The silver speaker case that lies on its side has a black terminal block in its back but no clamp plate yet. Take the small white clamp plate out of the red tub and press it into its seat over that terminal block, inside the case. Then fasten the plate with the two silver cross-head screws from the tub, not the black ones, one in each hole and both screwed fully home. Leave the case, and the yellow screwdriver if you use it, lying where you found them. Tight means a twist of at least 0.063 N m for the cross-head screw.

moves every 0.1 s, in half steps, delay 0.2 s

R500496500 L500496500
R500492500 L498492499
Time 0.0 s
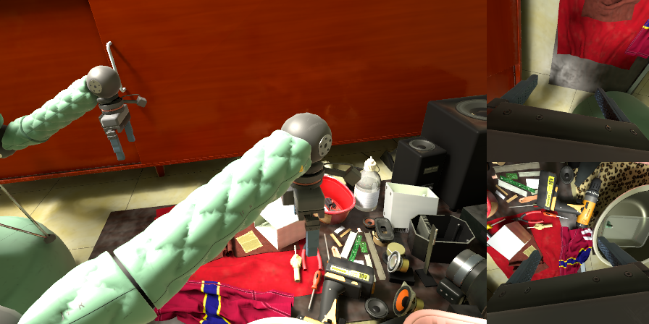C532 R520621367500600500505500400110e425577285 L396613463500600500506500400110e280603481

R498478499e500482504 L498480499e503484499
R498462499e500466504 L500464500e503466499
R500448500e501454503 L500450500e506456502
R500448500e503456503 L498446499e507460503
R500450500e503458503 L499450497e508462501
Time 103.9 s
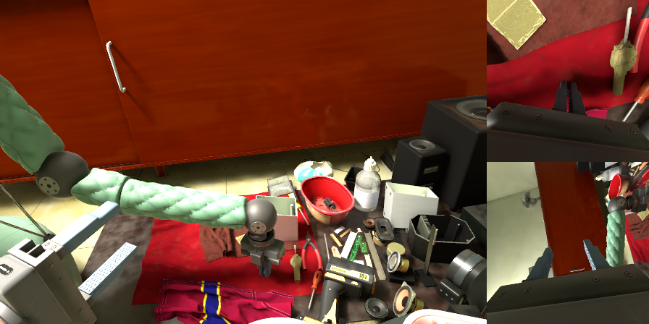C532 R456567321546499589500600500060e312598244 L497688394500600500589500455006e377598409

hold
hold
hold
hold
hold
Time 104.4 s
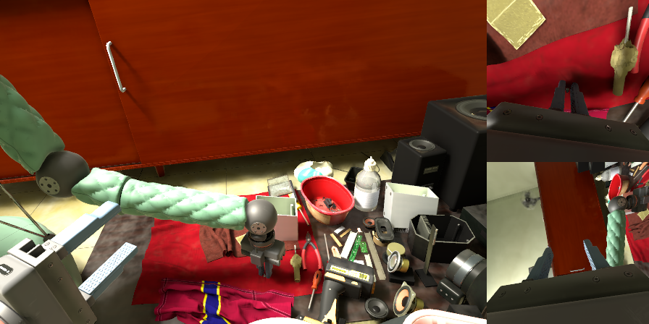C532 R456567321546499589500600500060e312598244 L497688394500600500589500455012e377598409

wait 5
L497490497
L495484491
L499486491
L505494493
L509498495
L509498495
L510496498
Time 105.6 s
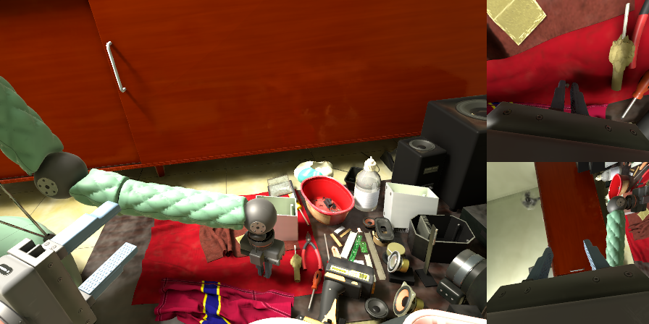C532 R456567321546499589500600500060e312598244 L497686393500600500589500455012e376598408

L508496497500504500500
L503492497500518500500
L500490500500540500500
L499488502498570499500
L500488500498594499500
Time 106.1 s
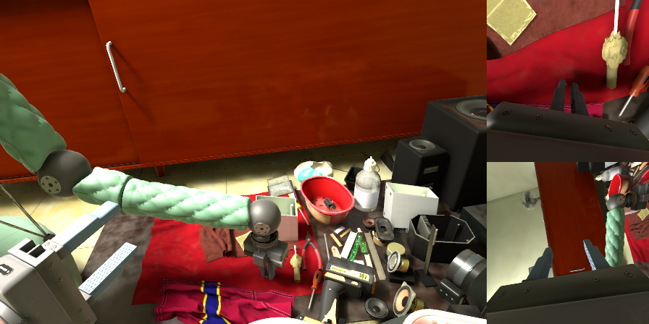C532 R456567321546499589500600500060e312598244 L499686392500600500586500450012e379597408

L497492501500606500500
L493496501500608500500
L492500503499606502500
L491500505499604502500
L492500503498584499500
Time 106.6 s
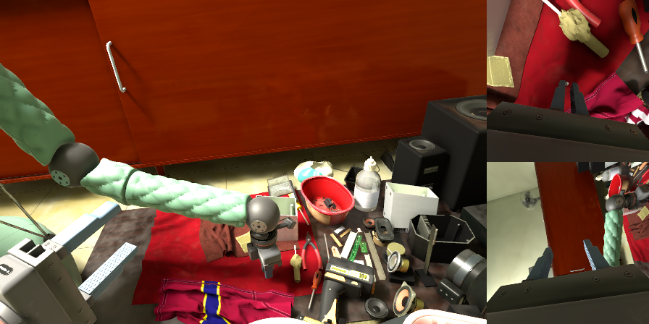C532 R456567321546499589500600500060e312598244 L498684392500600500521500402012e380597420

L492500503498560499500
L496500500500532500500
L497498501500514500500
hold
hold
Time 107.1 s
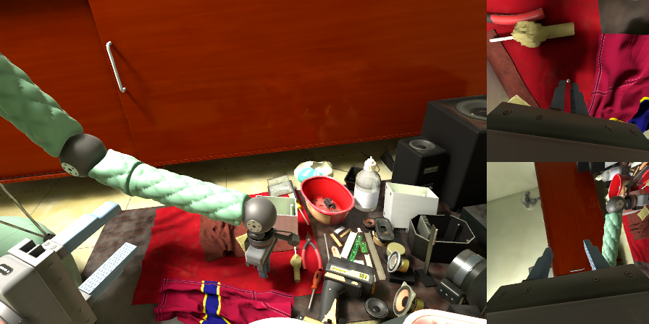C532 R456567321546499589500600500060e312598244 L496685393500600501456500410012e381597430

hold
L500486500e504496506
L500470500
L499450502
R499498502500500500497 L495438502
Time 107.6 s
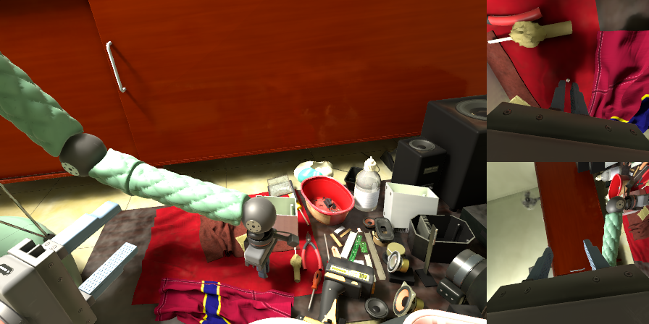C532 R456567321546499589500600500060e312598244 L496684393500600500454500411012e381597431

R503506508500500500497 L489436510496498498500
R509516519497500501500 L481444518493496497500
R519534537494500504500 L476452525483490493500
R529552549491500507487 L473456523474484489500
R535566561482500512500e550506504 L473458523464478487500
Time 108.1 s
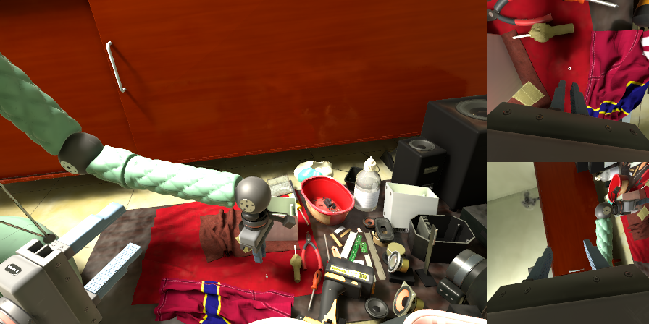C532 R457569323546500589500600500059e313598245 L494670395501600498456499410012e375599437

R537576566472500519494e566500494 L473456523458474486500
R537580566464502524500e578496490 L473454521454472487500
R538582564458502526493e586498502 L473454521451472488500
R538582564456502527500e592504520 L473452521448472489500
R536582563455502529493e593508538 L473452523447474492500
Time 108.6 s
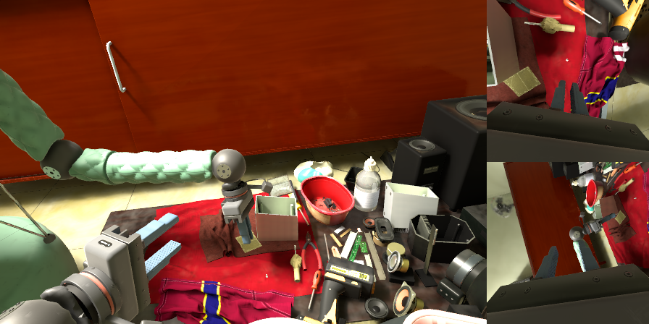C532 R466587338545523586487597481040e327599245 L487658401516593468473473408012e355606442

R535580561457504529500 L473450523446476494500
R537578562456504527494 L472450525446478494500
R535578561456504527500 L473450523445480496500
R535578561456504527493 L472448525442480499500
R534576558456504527500 L474446526443484501500
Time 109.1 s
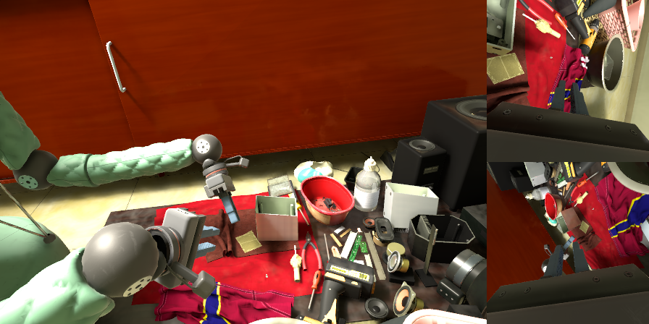C532 R476610355536564568464576447020e351601255 L480646407533568435489434426012e336610437

R534576558456504527500 L469446526441486501500e474506458
R535574556457504525500 L471446527443490501500e480504465
R534574558457504525500 L468446528443492501500e474502500
R533572560457504523500 L469446530449494502500e475500513
R532570557458504521500 L469450530458496501500
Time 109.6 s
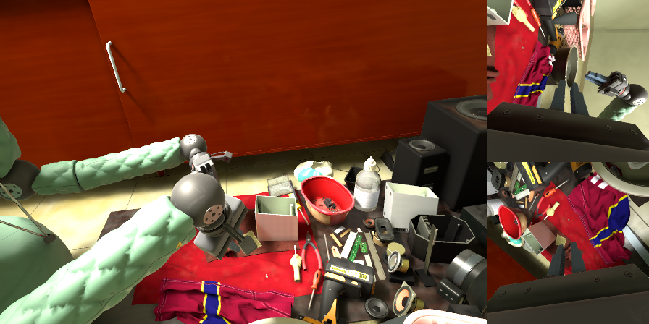C532 R486631371518592535447539425013e377599277 L472632414543529415498406467012e327612429

R534568558466504518500 L471456527471500503500
R534568558475504513500 L475464522484500502500
R526568546487502505500 L485474515493500501500
R521568537495500502500 L490484509
R513570521 L494490504
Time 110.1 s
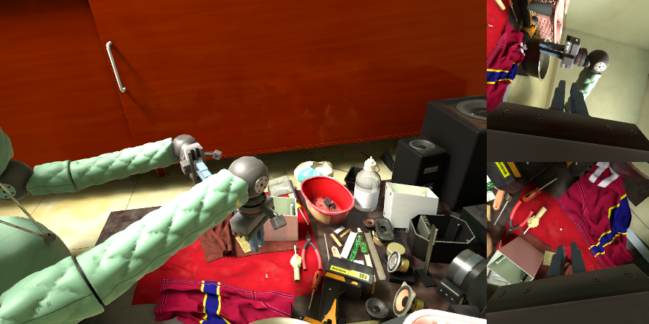C532 R495651386501600502440502420013e398591305 L464620421546501411500400499012e321612430

R505566513
R501568503
R500566500e505492524
R499560497e508492521
R500548500
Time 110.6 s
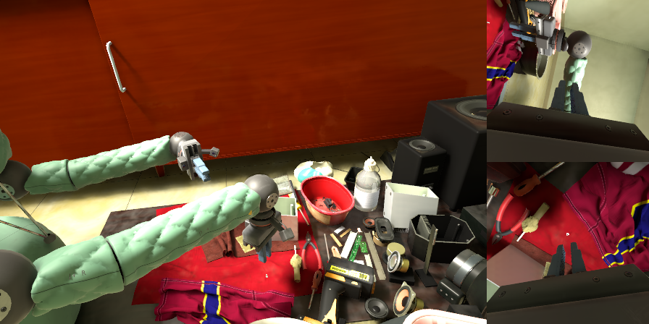C532 R498670392499600499440499420013e402588317 L463619423546500411501400500012e319612430

R499532502
R500518500
hold
R498500499
hold
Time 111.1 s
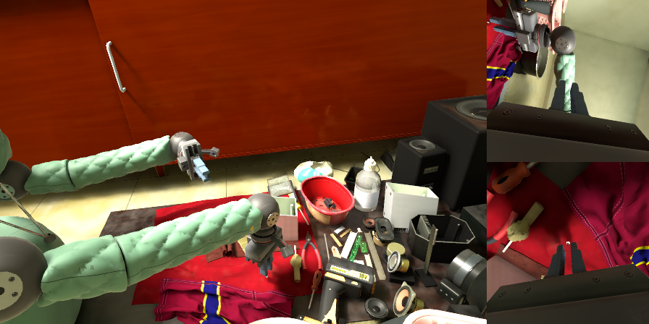C532 R498682392499600500440499420013e403586321 L463619423546500411501400500012e320612430

hold
hold
R501500498
R501506498
R501508498
R503506499
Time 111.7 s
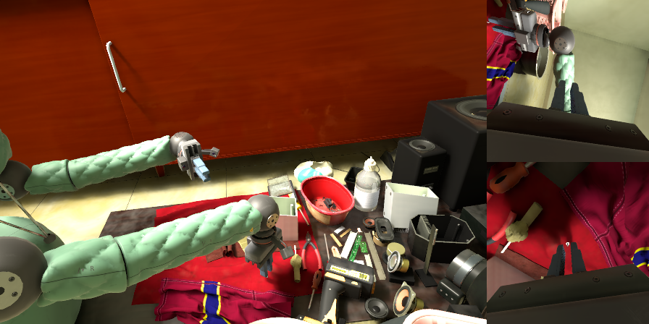C532 R498683392500600500440500420013e403586321 L463619423546500411501400500012e320612430

R502504501501500498500
R500504500
R498504499
R500504500
hold
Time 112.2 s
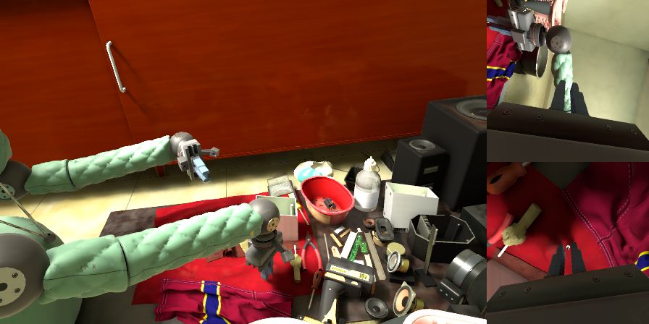C532 R498686392500600500440500420013e403586322 L463619423546500411501400500012e319612430

hold
hold
R500496500500500500497
hold
hold
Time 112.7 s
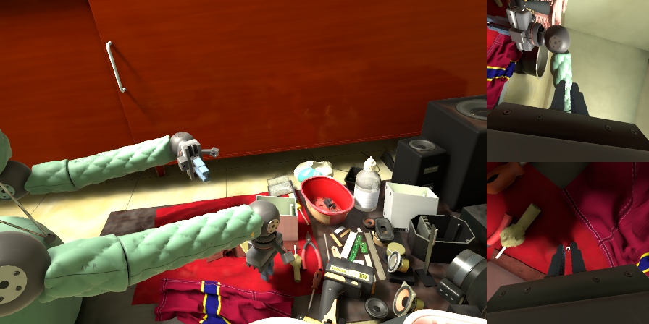C532 R498687392500600500440500420013e403586323 L463619423546500411501400500012e319612430

R498496499500500500497
hold
R500498500500500500497
hold
R500496500
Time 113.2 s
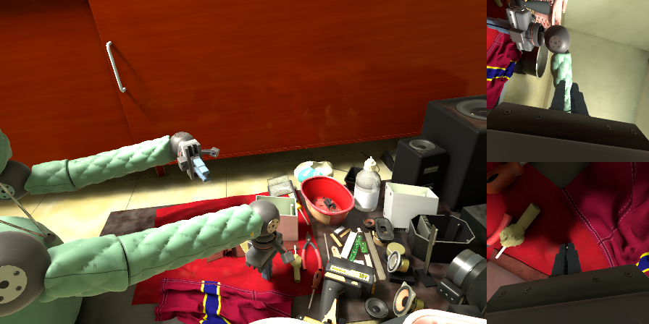C532 R498687392500600500440500420002e403586323 L463619423546500411501400500012e319612430

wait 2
R498496499501500498508
hold
R500498500
R500490500
R500478500
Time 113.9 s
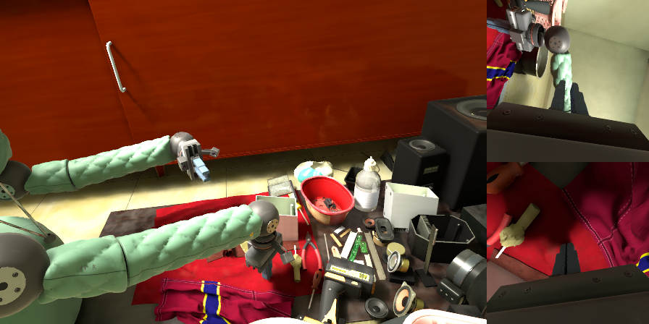C532 R498687392501600500440500420002e403586323 L463619423546500411501400500012e320612430

R498466499502502501500
R494456499
R488452502507502505500
R484450506514504508500
R479450508523508512500
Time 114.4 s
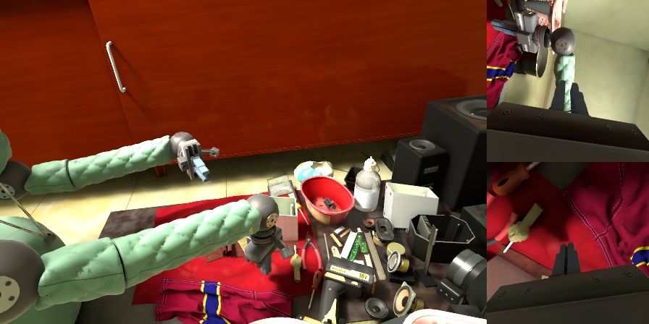C532 R498681392500600500439501420002e402587319 L463619423546500411501400500012e320612430

R476452509533510519500e481514474
R476452509540512524500
R476448511543514527500
R474450515543514527500
R477448514542512529500
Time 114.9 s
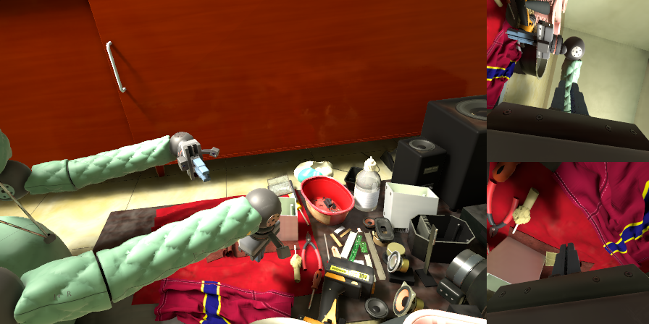C532 R493668394488596524433510426002e396592312 L463619423546500411501400500012e320612430

R475446513543512532500
R477444512541510531500
R476444509540510533500
R477444508540510533500
R477442508542508533500
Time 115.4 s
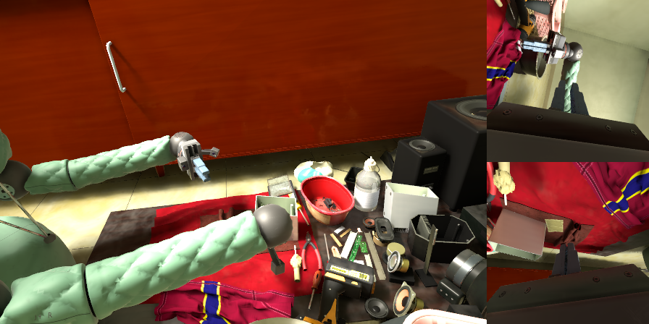C532 R486654397469573560421516440002e390595313 L463619423546500411501400500012e320612430

R476444509540506534500
R477442508539506536500
R480442507538506534500
R481440505536504533500 L502496496
R480442502533502529500e495502507 L505496489
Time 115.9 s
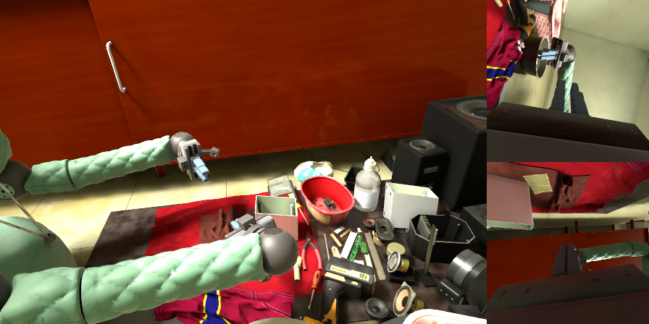C532 R480640399457535583413509451002e385597319 L463619423546500411501400500012e320612430

R479446504526500524500e494504493 L509496480499500497500e504500500
R481454505517500516500e491506490 L511498474e500500520
R480458515509500508500e490508487 L511498474e499500523
R482466521e492506488 L509496473
R483474525 L509496473
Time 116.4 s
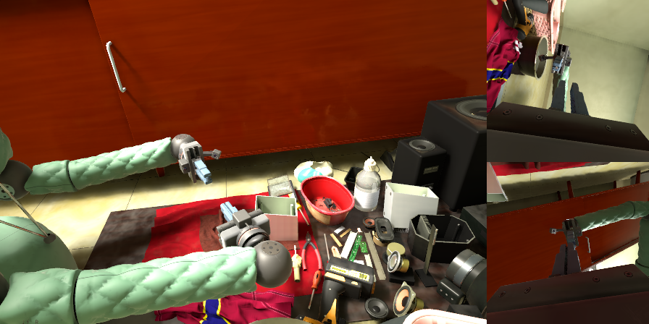C532 R475626401455502589411500455002e381599321 L465619419546499411500400501012e320612431

R482480527 L508496477
R486486522 L506498485
R491490516 L505496489
R496492509
hold
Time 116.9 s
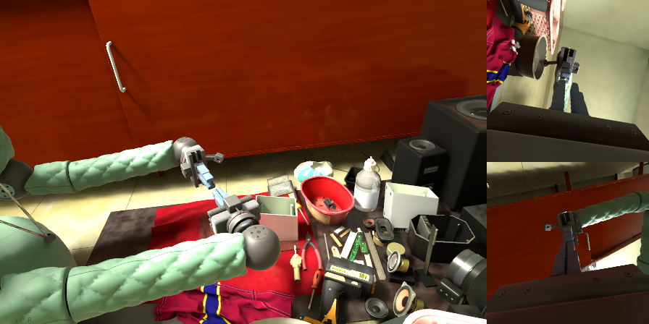C532 R471620407455500589411500455002e377601321 L467619413546499411500400501012e321612431

hold
hold
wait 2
L501498492507500503500
L503500484513500506500
L503500484
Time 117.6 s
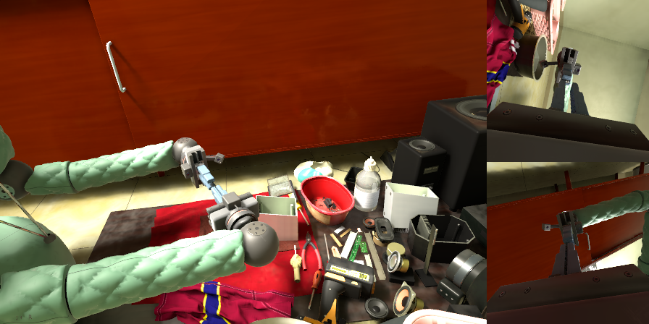C532 R470619408455500589411499455002e377601321 L468619412546500411500400500012e321612430

L503498488
L504498491
L503496493
L502496494
hold
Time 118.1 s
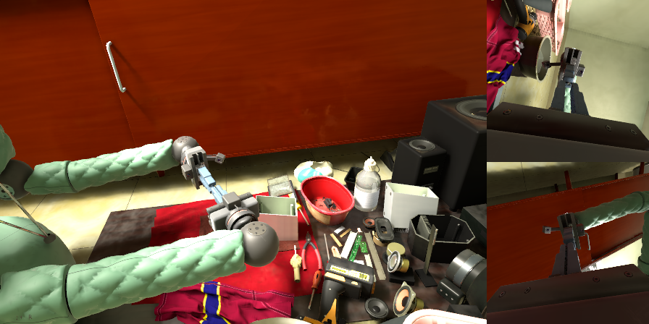C532 R470619408455500589411500455002e377601321 L469619409546505411502400495012e321612431

hold
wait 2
L500498500502500501488
hold
L498496499500500500500
L498496499
